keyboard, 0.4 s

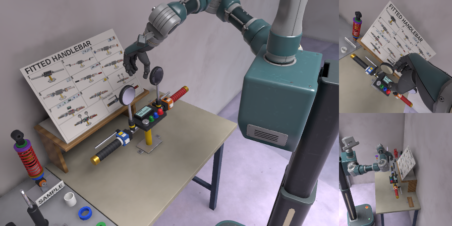R -123 481 829, 0 100 1, -89 0 46, 39, tips 15 20 124, 21 74 125, 4 74 125, -12 74 122, -28 92 108. Base. Camera 924, -2 62 78, 100 3 0

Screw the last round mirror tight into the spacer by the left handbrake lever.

> d1 r1 s1 x1 little 1 -7 1
